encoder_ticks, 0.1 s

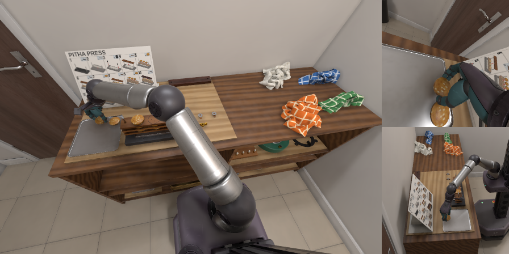R joints -33 54 22 51 -10 40 -13, 561 527 51, 0 0 -100, 51 86 0, 51, tips 15 14 125, 23 79 125, 6 79 126, -10 41 62, -21 40 56. Torso joints 541. Base. Camera 16 143 599, 60 -11 -80, -17 -98 0
1671,2668,2300,2634,1929,2507,1899,51,15,14,125,23,79,125,6,79,126,-10,41,62,-21,40,56,541,0,0,2048

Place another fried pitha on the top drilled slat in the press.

1727,2596,2317,2681,1948,2537,1879,36,15,18,124,23,78,125,6,77,125,-10,41,62,-21,40,55,541,0,0,2048
